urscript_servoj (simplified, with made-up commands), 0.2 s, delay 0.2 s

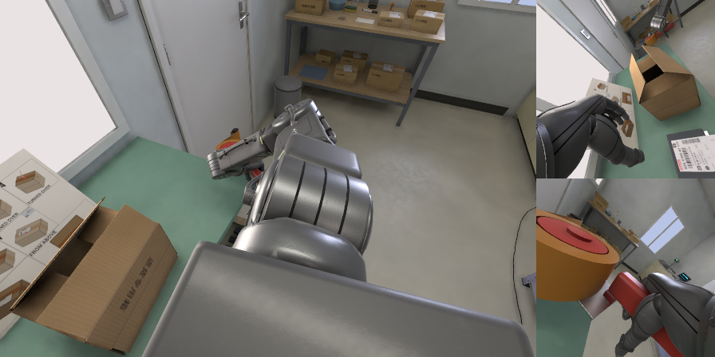R joints 11 69 -50 73 32 -81 137, 279 -651 902, -12 -22 -97, -44 -87 25, 13, tips -4 -1 103, 16 26 79, 4 23 71, -7 19 67, -16 23 66. L joints 70 31 -68 78 91 -66 -34, 587 73 1136, 0 0 -100, -29 96 0, 50, tips 13 -8 105, 18 -71 105, 4 -71 105, -10 -71 103, -23 -73 92. Torso joints 910. Base. Head -75 49. Camera 75 -78 1576, 17 -63 -76, -97 -26 0
right: servoj([0.1901, 1.2125, -0.8718, 1.2800, 0.5652, -1.4179, 2.3834])
right: rq_move(215)
right: set_thumb([-0.004, -0.001, 0.103])
right: set_index([0.016, 0.026, 0.079])
right: set_middle([0.004, 0.023, 0.071])
right: set_ring([-0.007, 0.019, 0.067])
right: set_little([-0.016, 0.023, 0.066])
left: servoj([1.2248, 0.5420, -1.1825, 1.3551, 1.5862, -1.1477, -0.6014])
left: rq_move(95)
left: set_thumb([0.013, -0.008, 0.105])
left: set_index([0.018, -0.071, 0.105])
left: set_middle([0.004, -0.071, 0.105])
left: set_ring([-0.010, -0.071, 0.103])
left: set_little([-0.023, -0.073, 0.092])
set_torso([0.910])
set_base([0.000, 0.000, 0.0000])
set_head([-1.3057, 0.8632])

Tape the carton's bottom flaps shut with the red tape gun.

right: servoj([0.1827, 1.2207, -0.8702, 1.2911, 0.5640, -1.4128, 2.3989])
right: rq_move(226)
right: set_thumb([-0.006, 0.002, 0.103])
right: set_index([0.016, 0.025, 0.077])
right: set_middle([0.004, 0.023, 0.067])
right: set_ring([-0.008, 0.017, 0.057])
right: set_little([-0.013, 0.023, 0.062])
left: servoj([1.2244, 0.5444, -1.1827, 1.3619, 1.5844, -1.1468, -0.5971])
left: set_index([0.018, -0.070, 0.106])
left: set_ring([-0.010, -0.071, 0.102])
set_base([0.000, 0.000, -0.0003])
set_head([-1.3033, 0.8626])
